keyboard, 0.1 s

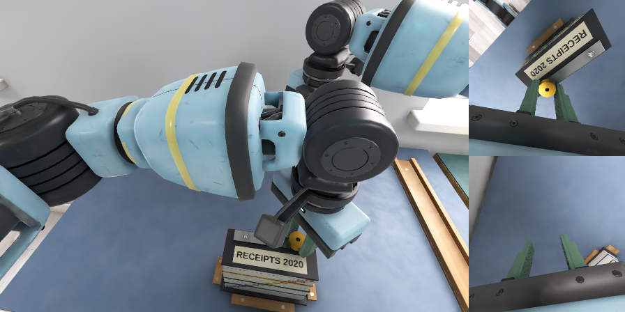R 153 308 395, -2 100 0, 59 1 -81, 45. L 99 334 162, 1 100 0, -48 0 88, 26. Base. Head 0 44. Camera 1231, 0 69 72, 100 0 0

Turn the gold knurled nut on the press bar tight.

L> e4 x6
